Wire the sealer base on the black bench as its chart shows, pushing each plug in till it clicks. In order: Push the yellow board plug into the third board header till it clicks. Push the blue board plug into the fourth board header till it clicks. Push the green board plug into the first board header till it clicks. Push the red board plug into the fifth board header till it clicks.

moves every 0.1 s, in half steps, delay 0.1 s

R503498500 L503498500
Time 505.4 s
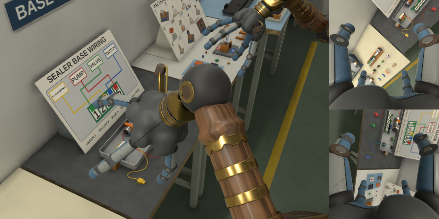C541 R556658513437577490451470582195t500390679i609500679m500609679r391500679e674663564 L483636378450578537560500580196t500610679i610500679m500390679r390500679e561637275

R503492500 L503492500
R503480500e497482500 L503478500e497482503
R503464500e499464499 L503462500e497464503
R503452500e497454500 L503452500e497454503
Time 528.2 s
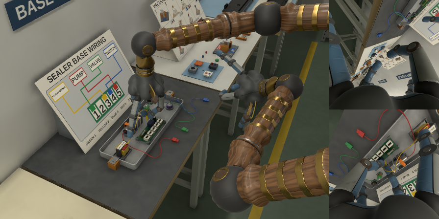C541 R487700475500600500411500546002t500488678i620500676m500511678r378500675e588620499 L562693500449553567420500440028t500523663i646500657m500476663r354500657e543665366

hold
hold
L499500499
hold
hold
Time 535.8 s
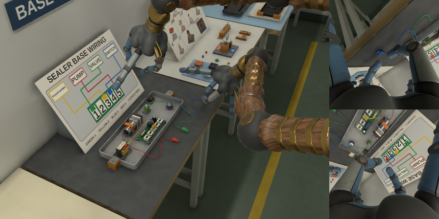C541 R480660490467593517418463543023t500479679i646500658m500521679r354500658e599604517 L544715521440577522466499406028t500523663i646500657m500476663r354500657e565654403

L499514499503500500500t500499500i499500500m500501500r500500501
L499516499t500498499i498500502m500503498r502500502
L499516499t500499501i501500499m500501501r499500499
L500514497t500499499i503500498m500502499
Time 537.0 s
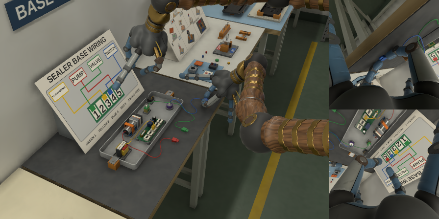C541 R480659490467593517418463543023t500479679i646500658m500521679r354500658e599604516 L543721521440576522466500406019t500520662i645500659m500481662r359500662e566656403

L500502497507500518500t500497498i492500506m500505497r504500503
L501500496509500520500i492500506r503500502
L501500496504500513500t500498500i492500505r502500501
Li492500505r501500501
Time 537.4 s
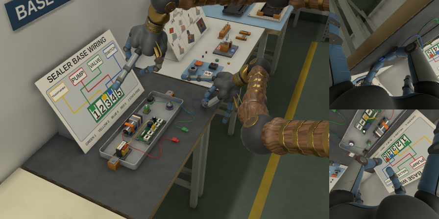C541 R480660490467593517418463543023t500479679i646500658m500521679r354500658e599604516 L543721521433569525466500406013t500517660i635500666m500485659r369500670e568657403

Li492500505m500502499
Li492500505m500503499
Li491500505r498500499
L500496497t500498499i492500504m501504498
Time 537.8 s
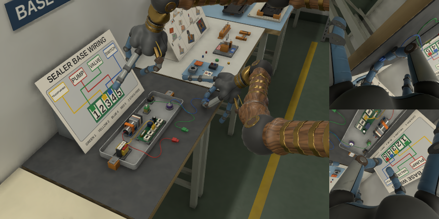C541 R480659490467593517418463543023t500479679i646500658m500521679r354500658e599603516 L543721521431568525465500406013t500517660i625500672m500485660r372500672e568657403

L500490497i494500503
L503476497t500498499i495500502m500503499
L510458493t500499500i499500501m500500501r499500499
L514436491t500500501i504500498r497500498e480484500
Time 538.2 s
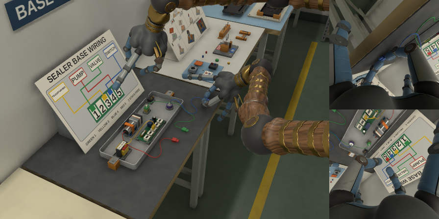C541 R480660490467593517418463543023t500479679i646500658m500521679r354500658e599604516 L543719521431568525466500406012t500517661i617500676m500485660r371500671e567657403

L514414491t500499500i507500496r496500497e476476505
L507404487503500506500m500502498r498500499e473480499
L495408476507502515500t500498499i502500499m500503498
L481422462512504528500t500497498i498500501m500504497r503500502
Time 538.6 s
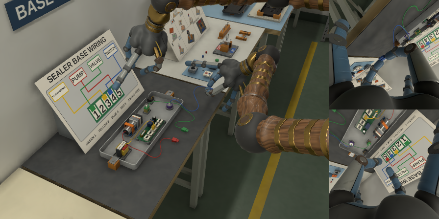C541 R480659490467593517418463543023t500479679i646500658m500521679r354500658e599604516 L546702520430567527465501406013t500517662i622500674m500485661r368500669e562654402

L472434451516504541500i495500503m500504497r502500501
L468444441519504549500t500497498i495500503m500505497
L467452437521504551500i496500502r503500501e455510443
R513498493499500496500 L469464442522504549500t500497498i497500501r505500503e460506450
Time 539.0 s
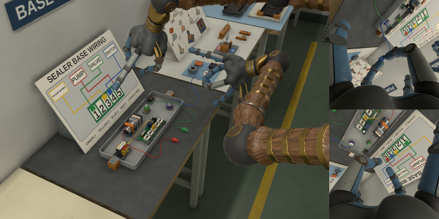C541 R480659490467593517418463543023t500479679i646500658m500521679r354500658e599604516 L540686510417542536461501408012t500517661i619500676m500485660r371500671e553657391

R532500484496500490500 L475478454522502549500t500496498r506500504e474506464
R556500474491500483500 L481488459523502551500r507500504e484506473
R579500465487500476500 L481494459523502551500m500505497r504500502e490504479
R590502459484500471500 L478496459525502549500m500506497r501500500
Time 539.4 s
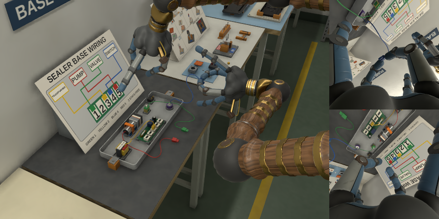C541 R487660487473595514416470544023t500479679i646500658m500521679r354500658e601604518 L534679500409504542458501409011t500516661i616500677m500485661r376500674e546659382

R591502455483500469500e507506504 L477496458525502549500r501500500e504520479
R589510461485500472500e511510508 L477496458523502548500r502500501e515536470
R586520472490500476500e520522511 L478496459523502548500t500496498r504500501e524542470
R579530485493500485500e530530515 L477498458523502548500e528538477
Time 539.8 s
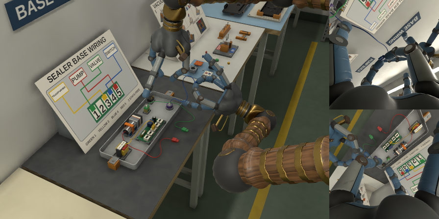C541 R507661479492600503412492546023t500479679i646500658m500521679r354500658e605605521 L529677491416464541456501410011t500516661i616500677m500486661r379500675e546663376

R564538500e537532519 L475498459523502548500r503500501e530534487
R547540509500500500500 L480496466520502542500e530528495
R533534512503500503500 L487498476515502531500e527522501
R520524511503500503500 L493498482509500517500e520512503
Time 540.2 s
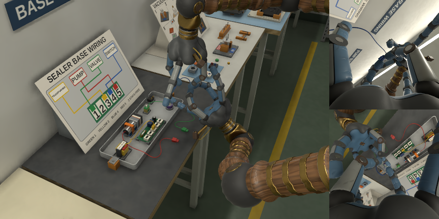C541 R521669479498600501411497546023t500479679i646500658m500521679r354500658e614612526 L525675483435432534454500411011t500516662i616500677m500486661r383500676e552670372

R513514507501500504500 L497498489504500507500m500505497r501500501
R509506503 Lt500498499i501500500m500503498r499500500
R506502500 L500498497t500499499i505500498m500502499r495500498
Li508500496r492500496
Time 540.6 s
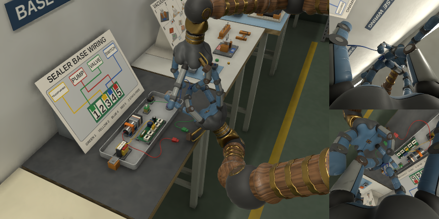C541 R524673481495600502412494546023t500479679i646500658m500521679r354500658e619615528 L524675481441425531453500412011t500516662i616500677m500485662r383500677e554671372

R500500497 Li508500496r492500495
Li507500496r494500496
hold
Li503500498r497500498
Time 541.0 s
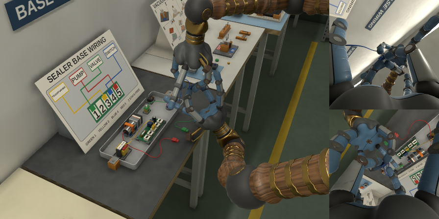C541 R524673481495600502412494546023t500479679i646500658m500521679r354500658e619615528 L524675481441426531453500412012t500516662i625500673m500485662r375500672e554671372

hold
hold
R501498496t500505500m500495500
R503498494
Rt500505500m500495500
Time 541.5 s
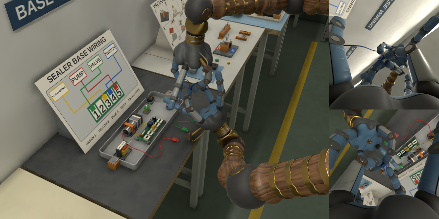C541 R524673481495600502412494546021t500480679i646500658m500520679r354500658e619615528 L524675481441426531453500412012t500516662i628500671m500485662r372500670e554671372

Rt500505500m500494500
R503498497t500505500m500495500
Rt500505500m500494500
Rt500505500m500494500
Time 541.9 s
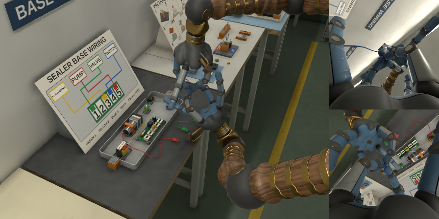C541 R524673481495600502411494546008t500486679i646500658m500514680r354500658e619615528 L524675481441426531453500411012t500517662i628500671m500485662r372500670e554671372

Rt500504498m500493497
Rt500513493i495500504m500481489r505500504
Rt500521487i493500506m500470479r507500506
Rt500523486i492500506m500467477r508500506
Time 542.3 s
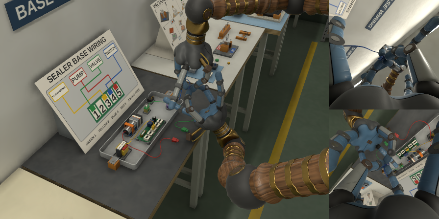C541 R524673481495600502411494546004t500488680i645500658m500512680r355500658e619615528 L524675481441426531453500412012t500517662i628500671m500485662r372500670e554671372

Ri492500506r508500506
Ri504500496r496500496
Ri504500496r496500496
Ri504500496r496500496
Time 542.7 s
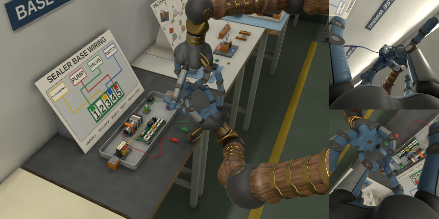C541 R524673481495600502411494546002t500489679i637500665m500511680r363500664e619615528 L524675481441426531453500412012t500517662i628500671m500485662r372500670e554671372

Ri503500497r497500497
Ri501500499r500500499
Ri500500499
hold
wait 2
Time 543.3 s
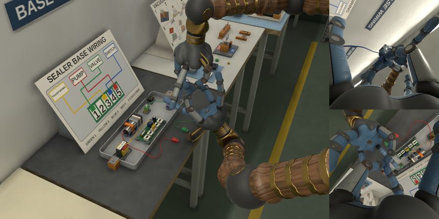C541 R524673481495600502411494546002t500489679i640500660m500511680r359500660e619615528 L524675481441426531453500412012t500517662i628500671m500485662r372500670e554671372

hold
Lt500499500m500502499
Lt500499500m500501500
Lt500501500m500499500
Lt500502500m500498500
Lt500503499m500497499
Lt500503500m500497500
Lt500505500i508500495m500493500r492500495
Li512500492m500494501r489500493
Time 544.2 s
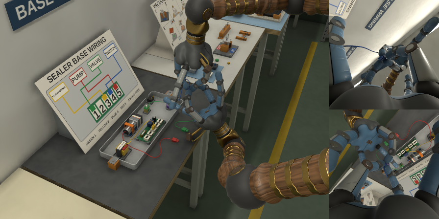C541 R524673481495600502411494546002t500489679i640500660m500511680r359500660e619615528 L524675481441426531453500411018t500520662i628500671m500482662r372500670e554671372

Li513500491r486500490
Li511500492r490500492
Li507500494r492500494
Li504500496
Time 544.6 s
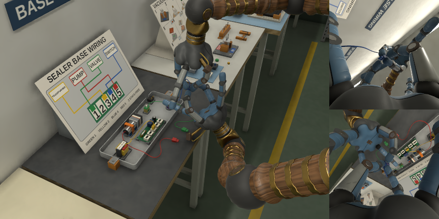C541 R524673481495600502411494546002t500489679i640500660m500511680r359500660e619615528 L524675481441426531453500411027t500524662i641500661m500477663r359500661e554671372

hold
Li505500496
L510500493i505500496e507508496
L521502487e515520484
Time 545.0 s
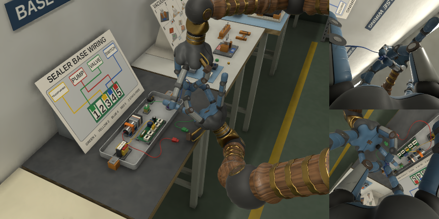C541 R524673481495600502411494546002t500489679i640500660m500511680r359500660e619615528 L524675481441426531453500411028t500524662i641500662m500477663r354500658e554671372

L535504478i503500497r500500499e519524477
L546504470e519524471
L549504467496504496500r499500499e505522455
L546504467486514489500r495500496e481514431
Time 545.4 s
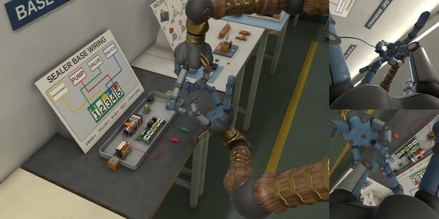C541 R524673481495600502411494546002t500489679i640500660m500511680r359500660e619615528 L531676477441426531454500411028t500524662i645500658m500477663r357500660e557676366

L541502467480520483500r495500496e468506413
R499498496503500500500 L538502467478522479500r497500497e465500410
L536500468477524478500
R503498497 L535498470474526478500
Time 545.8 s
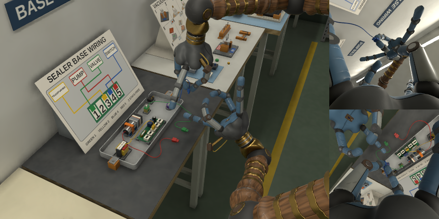C541 R524673481495600503411494546002t500489679i640500660m500511680r359500660e619615528 L540677472437440548442495418028t500524662i646500657m500477663r354500658e552679348

L539498465470530474500r497500497
L543500461466534469500
L545500460464536468500e430434420
L540502461464536468500e427422432
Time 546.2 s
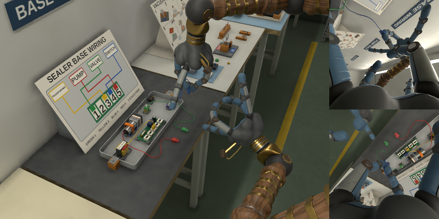C541 R524673481495600503411494546002t500489679i640500660m500511680r359500660e619615528 L549679465440467573425493435028t500524662i646500657m500477663r357500660e541672328

L528504466464534468500e428414442
L508510472463524467500e443422447
L480518478460504469500e478462456
L457524484459488474500e491484483
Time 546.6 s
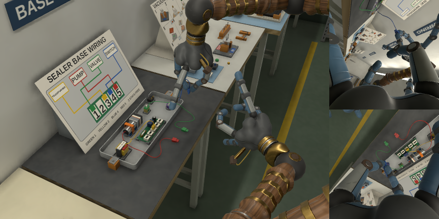C541 R524673481495600503411494546002t500489679i640500660m500511680r359500660e619615528 L556681458455503589411500455028t500524662i646500657m500477663r356500660e528656314

L443530490457482475500
L435530492454480475500e481478526
L445526494462482479500e500502517
L463518495473488485500e503508514
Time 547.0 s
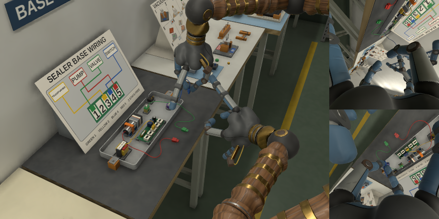C541 R524673481495600503411494546002t500489679i640500660m500511680r359500660e619615528 L543689455450540577417501444028t500524662i646500657m500477663r356500660e525652313

L482510496486492492500e499500513
R501498499 L494502497e497498509
R494512494
R486528486499500499500
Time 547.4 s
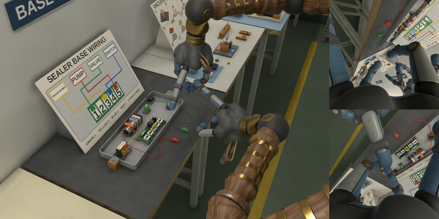C541 R524673481495600503411494546002t500489679i640500660m500511680r359500660e619615528 L538692454449553568420500439028t500524662i646500657m500477663r356500660e526653315

R476546479497500497500
R467562476497502497500e466524469
R464568474497500497500
R466566472499500496500 Lr498500498
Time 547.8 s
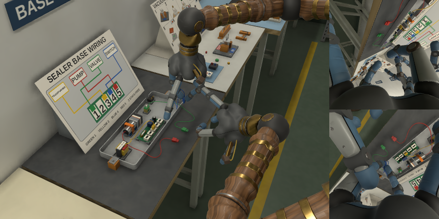C541 R519683477497600501412497547002t500489679i640500660m500511680r359500660e613619523 L538692454448553567421500439028t500524662i646500657m500477663r356500660e526653315

R461564477 Lr496496497
R457562481 Lr489493491
R463550486503502500500 Lr484488488
R474534492 Lr476483484
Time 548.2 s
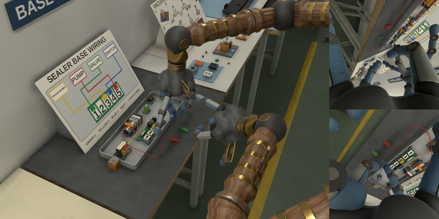C541 R511696473499600498411500545002t500489679i640500660m500511680r359500660e607625516 L536694453449555566423504437028t500524662i646500657m500477663r380517675e526654314

R486522492 Lr469479480
R493514490e471492481 Lr464478477
Lr462482473
Lr486496488
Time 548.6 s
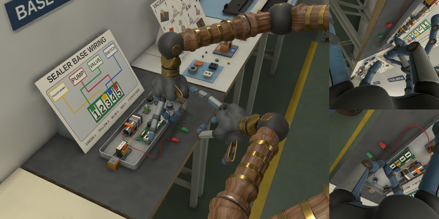C541 R507701472500600496411501545002t500490679i640500660m500511680r359500660e604626513 L538692454449554567422503438028t500524662i646500657m500477663r362500664e526654315

Lr499502500
Lr505504505
hold
hold
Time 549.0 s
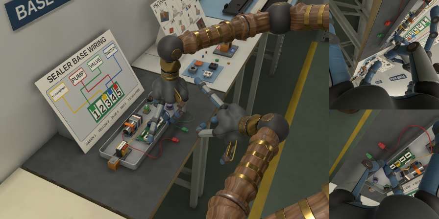C541 R507701471499600500411500546002t500490679i640500660m500511680r359500660e603626513 L538692454449553567421500439028t500524662i646500657m500477663r351498655e526653315

Lr501501501
hold
R503498503 L503500500
L504500501
hold
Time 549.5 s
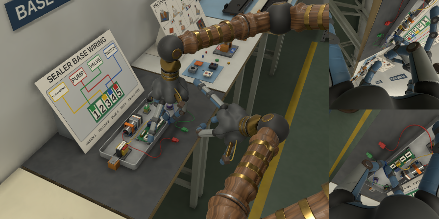C541 R507701472499600500412499547002t500490679i640500660m500511680r359500660e603626513 L538693454449553567421500439028t500524662i646500657m500477663r354500657e526653315

R503498500
hold
hold
R496502501
R487506504503500500500
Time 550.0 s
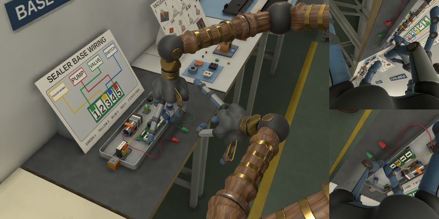C541 R507701472499600500412499547002t500490679i640500660m500511680r359500660e603626513 L538693455448553567421500439028t500524662i646500657m500477663r354500657e526654316

R477510509504500499500
R469514512504500499500
R466514512504500501500
R468514513504500501500
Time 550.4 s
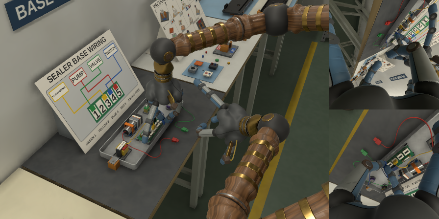C541 R501704474501600502412500547002t500490679i640500660m500511680r359500660e599625509 L538693455448553567421500439028t500524662i646500657m500477663r354500657e526654316

R475510515
R483508512
R490506510501500501500
R497506506e491496492
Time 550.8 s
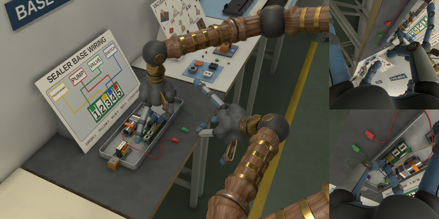C541 R495707477501600503412499547002t500490679i640500660m500511680r359500660e595625505 L538693455448553567421500439028t500524662i646500657m500477663r354500657e526654316

R500504503
R500504503
R501504501
R503504500
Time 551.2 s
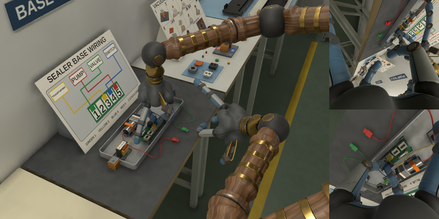C541 R495708478500600504411499547002t500490679i640500660m500511680r359500660e594625504 L538692455448553567421500439028t500524662i646500657m500477663r354500657e526653316

R503508500
R503510500
R503514500
R503518500
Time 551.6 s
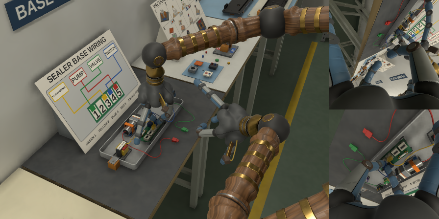C541 R495709478500600504411498547002t500490679i640500660m500511680r359500660e594625504 L538692454448553567421500439028t500524662i646500657m500477663r354500657e526653316

R503518500
R504520501
R504516501
Ri500499500m500480488
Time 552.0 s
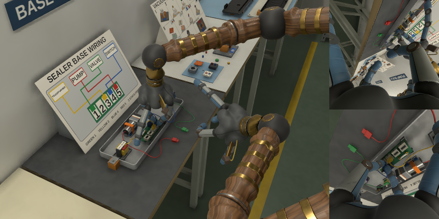C541 R495710478500600504411498546002t500489679i640500660m500511680r359500660e594626503 L538692454448553568421500439028t500524662i646500657m500477663r354500657e526653316

Rt500516490i500499500
Ri500501500
Ri500501500
R501510501
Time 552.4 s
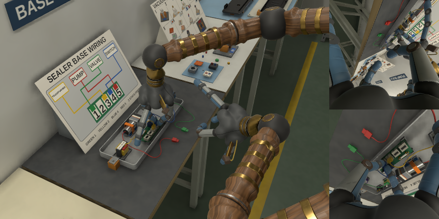C541 R495711478500600504411498546002t500489679i640500660m500511679r359500660e594626503 L538692454448553567421500439028t500524662i646500657m500477663r354500657e526653316

R503502500m500487493
R503498500
R501496501
hold
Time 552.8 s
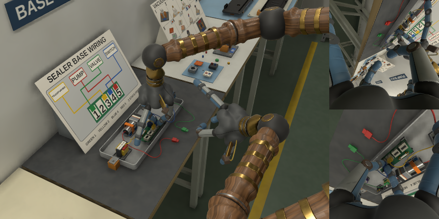C541 R495710478500600504411498546003t500489679i640500660m500511680r359500660e594626504 L538693455449553567421500439028t500524662i646500657m500477663r354500657e526653316

hold
Rt500497500i506500497m500503499r495500497
Rt500494499m500505498
Rt500494499m500506498r496500498
